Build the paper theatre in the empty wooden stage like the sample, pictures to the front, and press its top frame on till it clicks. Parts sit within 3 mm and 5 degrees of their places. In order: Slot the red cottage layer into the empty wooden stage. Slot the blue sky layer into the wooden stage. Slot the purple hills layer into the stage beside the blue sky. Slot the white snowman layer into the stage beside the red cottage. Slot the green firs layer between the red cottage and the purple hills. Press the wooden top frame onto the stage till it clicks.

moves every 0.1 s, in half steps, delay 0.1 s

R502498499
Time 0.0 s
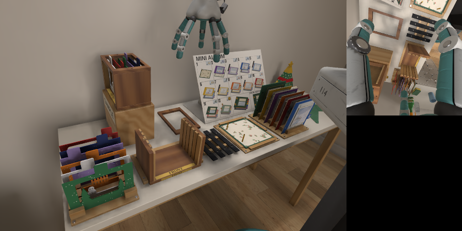C531 R527534411500600500483500401158t500410647i585472647m553573647r447573647l415472647e588417351

Ri502499499l498499499
Ri510497495l490497495
Ri519494489l481494489
Ri518494489l482494489
Ri516495489l484495489
Ri512496491l488496491
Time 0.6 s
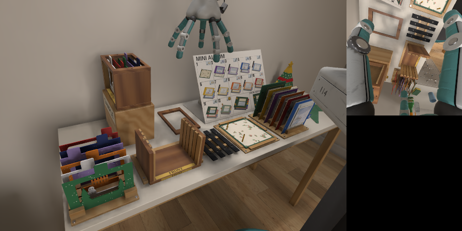C531 R527534411500600500483500401158t500410647i601467638m553573647r447573647l399467638e588417351

hold
hold
R499500498500502500500
R484500490500512500500t500504500m498497500r502497500
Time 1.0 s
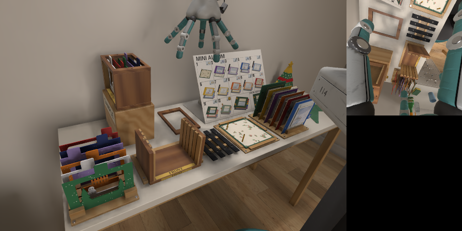C531 R527534411500600500483500401158t500410647i613463629m553573647r447573647l387463629e588417351

R466498476500524500500t500507500m496494500r504494500
R449498464500542500500t500510500m494492500r506492500
R437498458500558500500t500510500m494492500r506492500
R435500457500564500500t500509500m494492500r506492500
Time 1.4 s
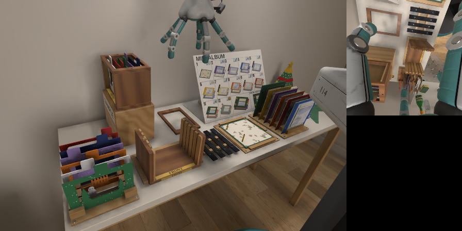C531 R520534407500600500466500406149t500417647i613463629m549567647r451567647l387463629e586418350

R439498459501566502500t500507500m494491500r506491500
R445498462500568503500t500505500m494491500r506491500
R449498464498570501500t500505500m494491500r506491500
R451498467498570501500t500506500m493491500r507491500
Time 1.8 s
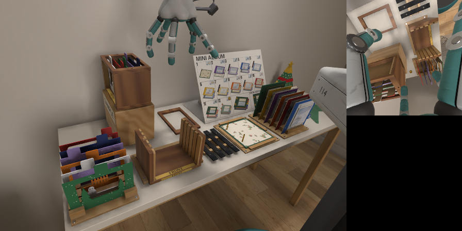C531 R506534398500600501426501433126t500427647i613463629m541556647r459556647l387463629e580420350

R451498467500568500500t500507500m493491500r507491500
R452498469500568500500t500508500m493491500r507491500
R454498467498568501500t500508500m493491500r507491500
R453498469500568503500t500508500m493491500r507491500
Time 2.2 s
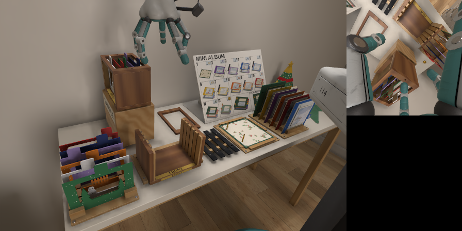C531 R495534391501600500402501478103t500435647i613463629m533546647r467546647l387463629e574422349

R451498467501568502500t500508500m493491500r507491500
R450500465500568500500t500509500m493490500r507490500
R450500465498568501500t500510500m493490500r507490500
R447502465498568501500t500510500m493490500r507490500
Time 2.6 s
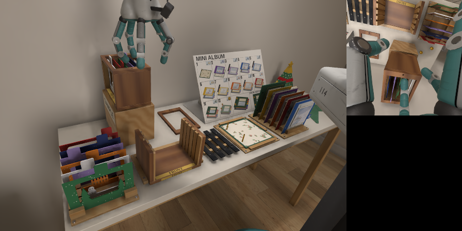C531 R484534384500600500404500528079t500446647i613463629m526536647r474536647l387463629e568425348

R443506463500568500500t500511500m493490500r507490500
R441518460501568502500t500511499m493490499r507490499
R439534459501566502500t500511499m493490499r507490499
R443556463498552501500t500511500m493490500r507490500
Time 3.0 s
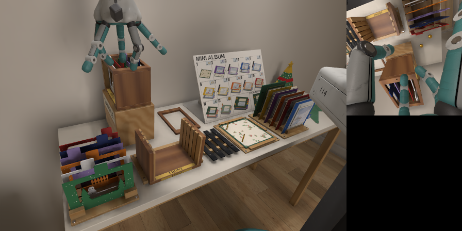C531 R472536376501600500430500571051t500459647i613463629m517524647r483524647l387463629e559430346

R453578469498534501500t500511500m493491500r507491500
R470594481500518503500t500511500m497496500r503496500
R484600490t500511500m497496499r503496499
R496596495t500511500
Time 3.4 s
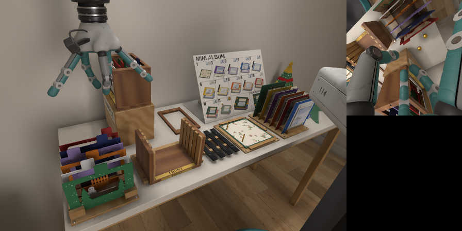C531 R461552369501600500453500588025t500472647i613463629m510514647r490514647l387463629e548440346

R502588499t500503499
R504570502t500504497i499501501m496494497r504494497l501501501
R504548502t500502500i500500499m500499500r500499500l500500499
R502522503i500500499l500500499
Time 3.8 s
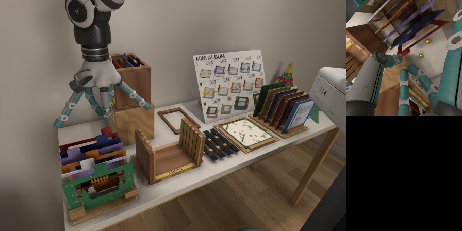C531 R460571368500600500453500588016t500481646i612463630m508511646r492511646l388463630e541449347

hold
R503498500m499500500r501500500
Rt500506496i500500501m496496497r504496497l500500501
R501502502t500502500i501500500m500501500r500501500l499500500
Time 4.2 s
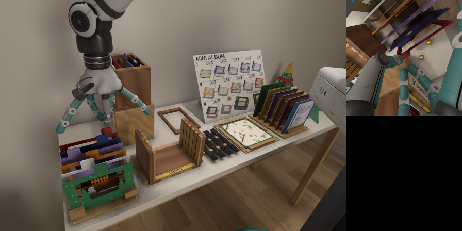C531 R460574368500600500453500588014t500483646i612464629m508511646r492511646l388464629e540450348

R501518502t500502500i500500501m500499500r501499500l500500501
R501536502t500504498i497501503m497497498r503497498l503501503
R501544502t500511494i494502506m494492495r506492495l506502506
R501540502500500500500t500499501i500500499m501502501r499502501l500500499
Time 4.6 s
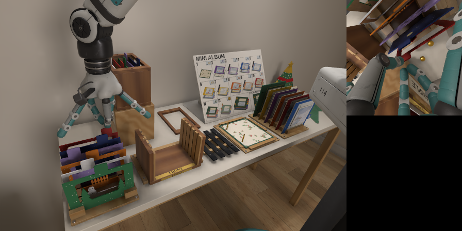C531 R460578368500600500453500588009t500487645i612464630m507509645r493509645l388464630e538453348

R504524502i502499498l498499498
Rt500493504
Rt500497502
Rt500499501
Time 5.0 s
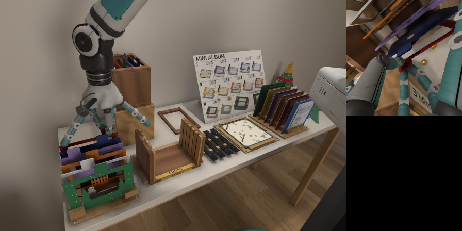C531 R460584369500600500453500588011t500486646i613463629m508511646r492510646l387463629e536456349

hold
Rt500501500
hold
R503496500
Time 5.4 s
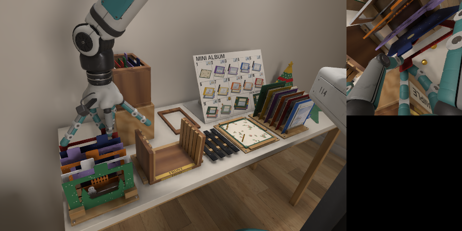C531 R460584369500600500453500588012t500485647i613463629m508511646r492511646l387463629e536456349

hold
hold
hold
hold
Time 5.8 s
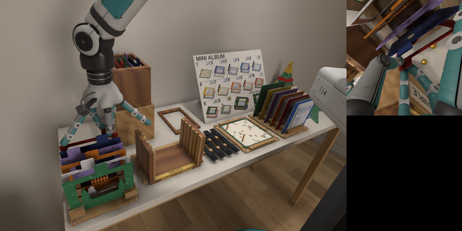C531 R460584369500600500453500588012t500486647i613463629m508511646r492511646l387463629e536456349

hold
hold
Rt500508498m497497499r503496499
Rt500509497m497496498r503495498
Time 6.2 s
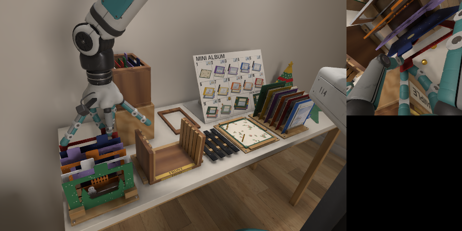C531 R460584369500600500453500588012t500486647i613463629m508511646r492511646l387463629e536456349

Rt500510496m497496498r503495498
Rt500510495m496495498r504495497
Rt500510495r505495497
Rt500509496
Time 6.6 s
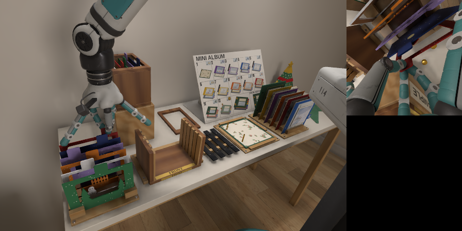C531 R460584369500600500453500588002t500494645i613463629m507509646r493509646l387463629e536456349

Rm495494496r505494496
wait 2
R501480502
R501458502
R503430500
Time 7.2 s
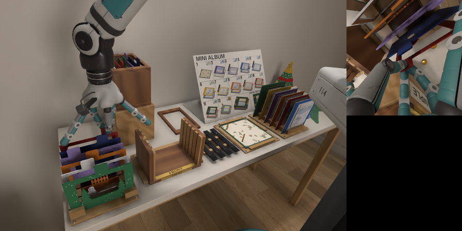C531 R460583369500600500453500588002t500495645i613463629m507509646r494509646l387463629e537455349

R506412501
R511398501
R520392502
R538398503
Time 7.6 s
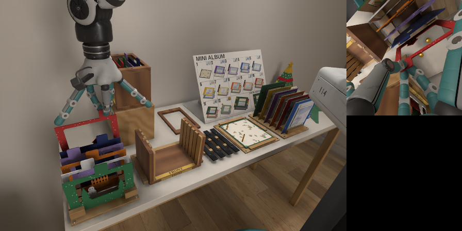C531 R461565369499600500453500588002t500495645i613463629m507509646r494509646l387463629e543445347

R559410504502500499500
R583434506503500498500
R599456506504500499500
R607476507504500499500
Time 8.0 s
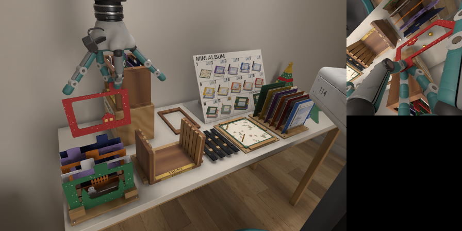C531 R473547369500600501453499588002t500495645i613463629m507509646r494509646l387463629e557431345

R612490506506500498500
R612498506506500498500
R610498508506500498500
R607500507506500498500
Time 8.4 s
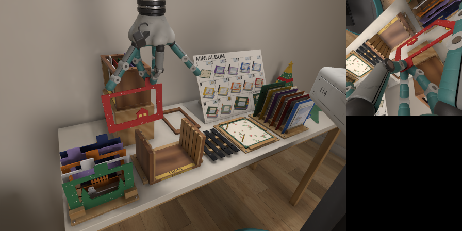C531 R496544371500600506452495588002t500495645i613463629m507509646r494509646l387463629e574421341

R599502506
R575506505
R548512503502500499500
R524516501
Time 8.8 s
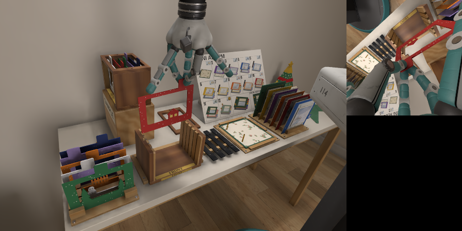C531 R516544372500600508452493588002t500495645i613463629m507509646r494509646l387463629e587416338

R508514501
R501512502
R501510502
R501504502
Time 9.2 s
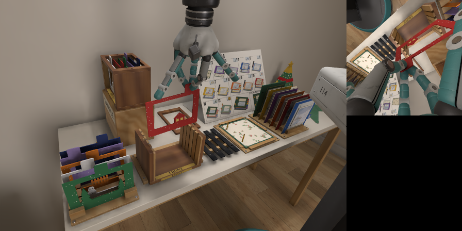C531 R519548372501600509452492588002t500495645i613463629m507509646r494509646l387463629e587416339

hold
hold
hold
R500506500497500500500
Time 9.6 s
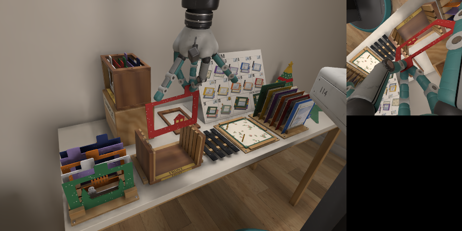C531 R519549372501600509452493588002t500495645i613463629m507509646r494509646l387463629e587416339

R498512501496500498500
R500518503496500498500
R501518502
R500516500
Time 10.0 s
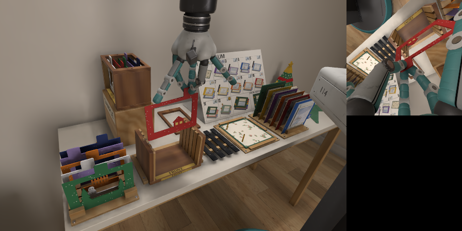C531 R518551372502600507452495588002t500495645i613463629m507509646r494509646l387463629e584417340

R499514498500500503500
R503516500498500504500
R508522504497500505500
R512534506496500508500
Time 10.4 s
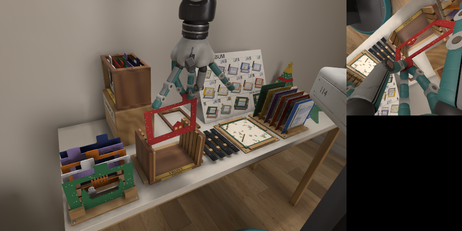C531 R518555372501600506452495588002t500495645i613463629m507509646r494509646l387463629e582418341

R513548507496500508500
R512564506495500504500
R508574504497500500500
R502578503498500497500
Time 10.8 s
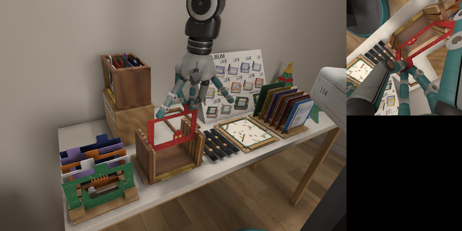C531 R520565373497600503452496588002t500495645i613463629m507509646r494509646l387463629e576420346

R501572502496500495500
R503554500
R503532500
R504514499
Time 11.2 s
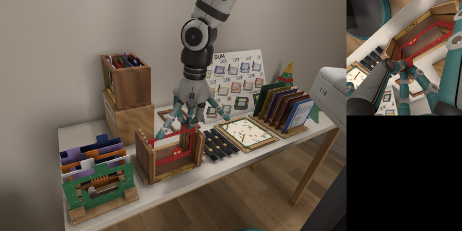C531 R520580373500600501453499588002t500495645i613463629m507509646r494509646l387463629e564428352

hold
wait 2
Rt500504498m498497498r502497498
R500500500t500501500m500499500r500499500
Rt500499500m500501500r500501500
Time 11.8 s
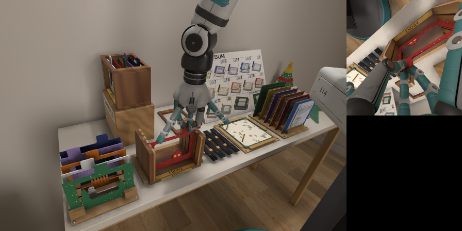C531 R520582373499600501453499588003t500494646i613463629m507509646r493509646l387463629e563429352

R503498500m500501500r500501500
R503494500t500499499m501501499r499501499
R501492502t500499499
R500478500t500497500m502502500r498502500
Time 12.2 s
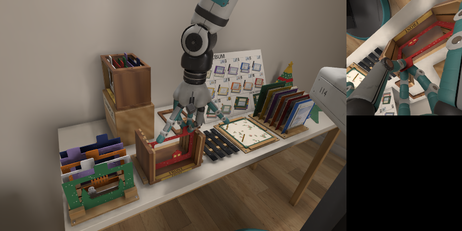C531 R520582373499600501453499588006t500493646i613463629m508511646r492510646l387463629e563429352

R490464497m501501500r499501500
R461462490t500495500
R429472484t500496500
R407482482
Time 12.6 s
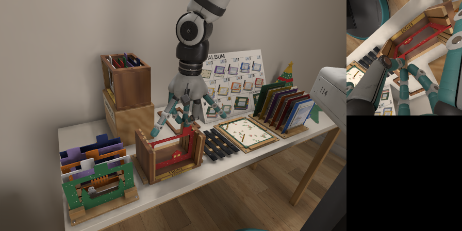C531 R514575372499600501453499588011t500489646i613463629m509512646r491511646l387463629e566427350

R400490479t500498501
R399496478
R399498478
R399498478
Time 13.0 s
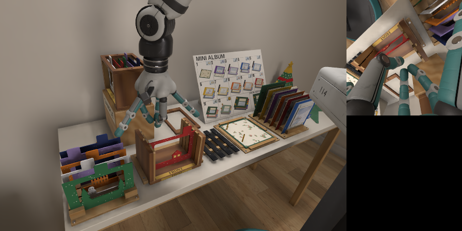C531 R493574367500600501452499588012t500486646i613463629m509512646r491511646l387463629e557432347

R399498478498500501500
R399502478
R403508480
R417520481
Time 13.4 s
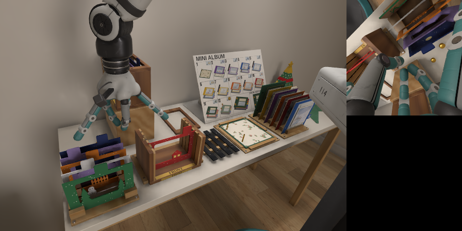C531 R470574362500600500453500588012t500486646i613463629m509512646r491511646l387463629e546442345

R436534487
R465540494
R489536499
R503520500
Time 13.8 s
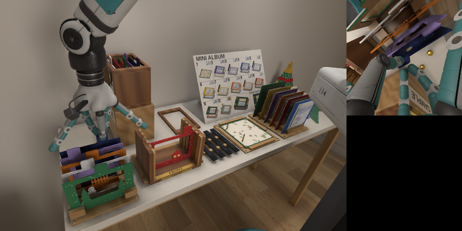C531 R458582360500600500453500588012t500486646i613463629m509512646r491511646l387463629e537454344

R504506502500500500500
hold
hold
R503498500t500507499m497497500r503497500
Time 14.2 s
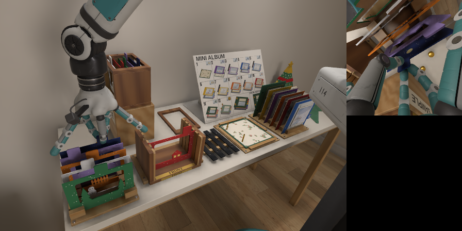C531 R459584360500600500453500588012t500486646i613463629m509512646r491511646l387463629e535455344

Rt500508498m497496499r503496499
Rt500509497m497496498r503496498
Rt500510495m496494497r504494497
Rt500510495m496495497r504495497
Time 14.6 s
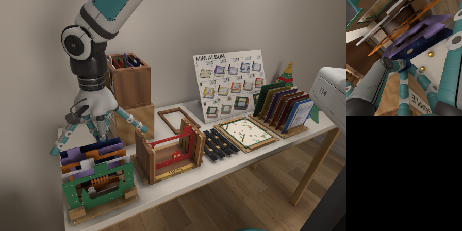C531 R459584360500600500453500588004t500493645i613463629m507509646r493509646l387463629e536455344

Rt500510495r505495497
Rt500510495m495495497
Rt500511494
Rm496494496r504494496
Rr504493496
Rt500509494
hold
R501496502
R501482502
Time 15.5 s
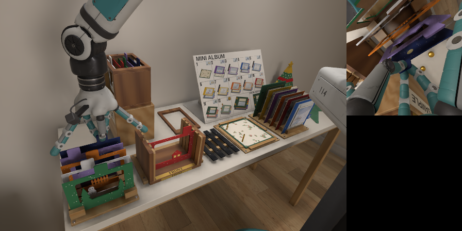C531 R459584360500600500453500588002t500496645i613463629m507510646r493510647l387463629e536455344

R503462500
R503436500
R504418502
R508404504
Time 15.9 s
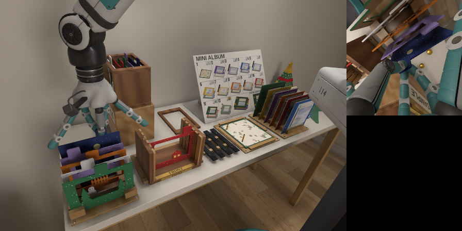C531 R459577360500600500453500588002t500496645i613463629m507510647r493510647l387463629e538451344

R513398507
R528400513
R546410523
R566430532502500499500
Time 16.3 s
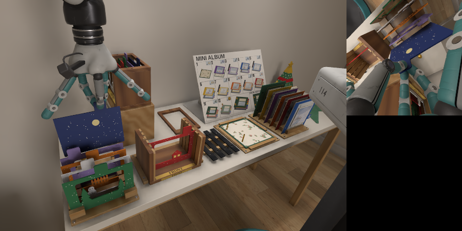C531 R462556361500600500453499588002t500496645i613463629m507510647r493510647l387463629e547440343

R581450538506500498500
R591470541506500498500
R595484543507500499500
R596494544509500498500
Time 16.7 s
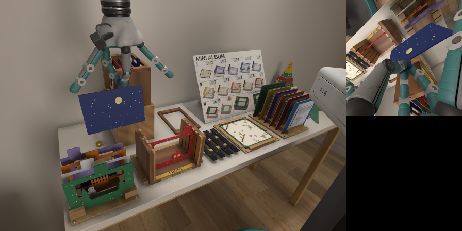C531 R478545369500600503453497588002t500496645i613463629m507510647r493510647l387463629e561428343

R596498544508500497500
R590500544506500498500
R584502539506500498500
R563506529
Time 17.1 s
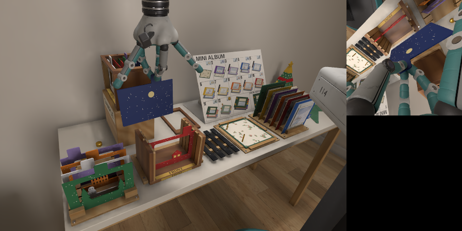C531 R497544378501600508452493588002t500496645i613463629m507510647r493510647l387463629e574421343

R539512518
R519514508
R508514504
R503512500
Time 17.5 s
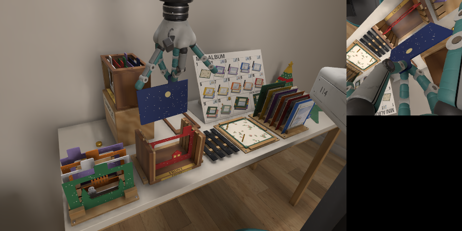C531 R507547382501599510452492588002t500496645i613463629m507510647r493510647l387463629e578420344

R500508500
R502504499
R503500500
hold
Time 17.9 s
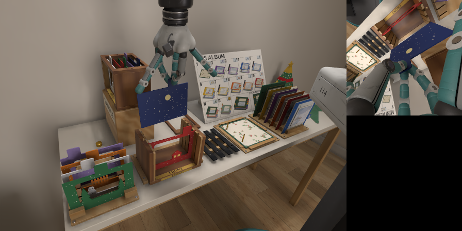C531 R507549382502599510452492588002t500496645i613463629m507510647r493510647l387463629e576420345

hold
R501506502503498500500
R501516502
R503520500
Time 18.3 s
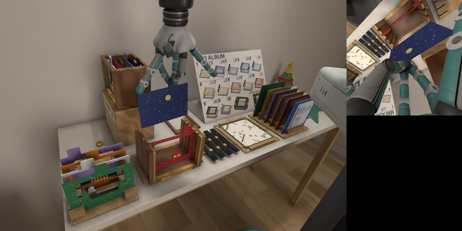C531 R507549383502599511452491587002t500496645i613463629m507510647r493510647l387463629e576420345

R503518500
R500514500
R499512498500500503500
R500518500498500504500
